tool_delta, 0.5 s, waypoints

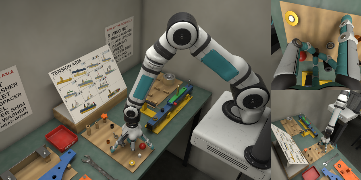R 0 924 742, 0 100 0, -10 0 100, 14, tips 0 -16 131, 98 -32 141, 8 12 132, -10 12 132, -100 -33 140. Base. Camera 953, 1 61 79, 100 -2 0

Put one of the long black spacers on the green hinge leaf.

R440560443500500500486t500508494i493502503m497493495r506494494l500500501 B500500500
